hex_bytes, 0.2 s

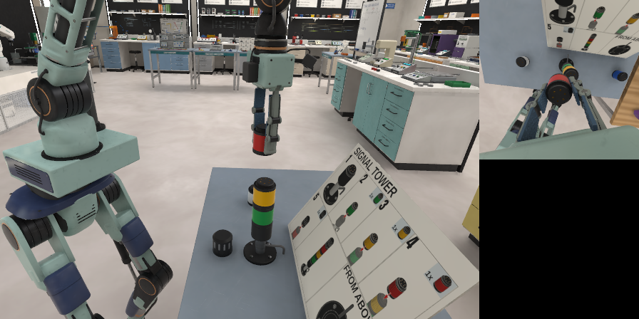R 60 229 595, 0 100 1, 37 1 -93, 49. Base. Camera 524, 1 43 90, 100 -3 0

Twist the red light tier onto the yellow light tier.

8259288177F2802738BA4800800800
